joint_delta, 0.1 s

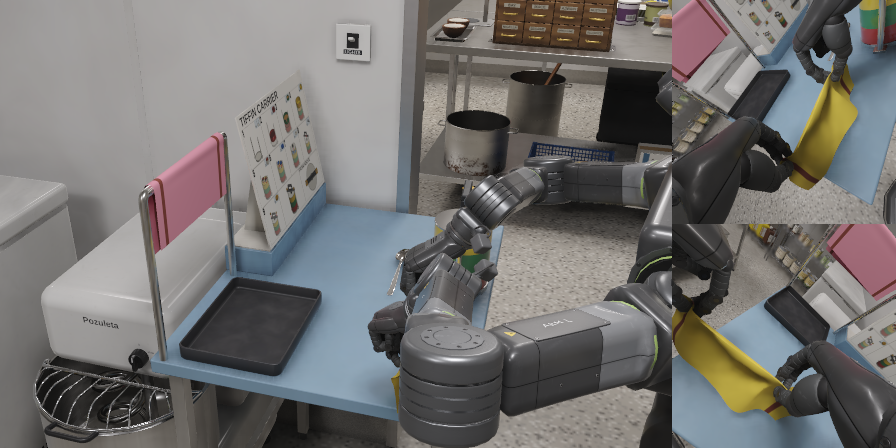R joints 74 26 -76 119 -135 88 -115, 423 -1 931, -3 -1 -100, 93 37 -3, 0, tips 16 42 123, 23 55 125, 7 56 124, -10 43 56, -22 42 51. L joints 111 61 -117 136 56 -53 66, 384 168 931, -4 -5 -100, -93 37 2, 0, tips 16 -44 122, 23 -57 125, 6 -54 124, -10 -43 56, -22 -42 51. Torso joints 280. Base. Camera 15 1025 1642, 45 -77 -45, -87 -50 0

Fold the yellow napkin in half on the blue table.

R494493495470506487486500t501512495i498493497m499495497r500500500l500500500 L488493490476501522491500t500491496i499506497m500503498r500500500l500500500 B500500500
